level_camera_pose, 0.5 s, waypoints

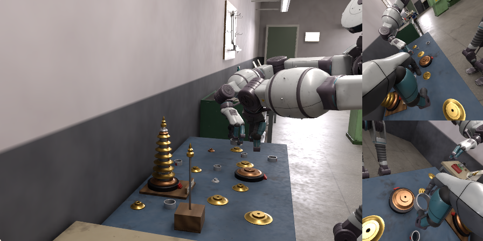R 269 443 1568, 1 100 -3, 24 -3 -97, 33, tips 23 22 139, 24 94 140, 9 56 79. L 279 359 1192, 1 100 2, -16 2 -99, 28, tips 24 -24 133, 24 -92 135, 9 -54 93. Base. Camera 603, 0 21 98, 100 -1 0
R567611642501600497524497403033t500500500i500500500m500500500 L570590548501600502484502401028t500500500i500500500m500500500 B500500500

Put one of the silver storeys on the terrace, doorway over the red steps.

R573632627502600498570497428017t500507499i501493499 L570590548501600502484503401028
